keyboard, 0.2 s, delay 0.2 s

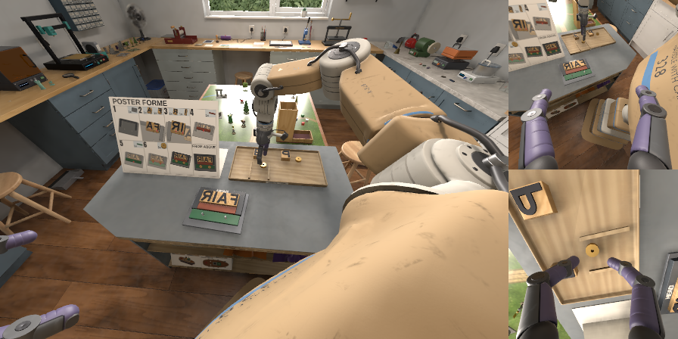R 38 485 524, 0 100 0, -34 0 -94, 43, tips 0 -30 146, 0 30 147. L -227 199 41, 49 63 60, 84 -16 -51, 126, tips 0 75 146, 0 -74 147. Base. Head -42 47. Camera 546, 0 73 68, 100 0 0

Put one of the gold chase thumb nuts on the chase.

R> d2 f15 x16 thumb 0 3 -1 index 0 -6 -1
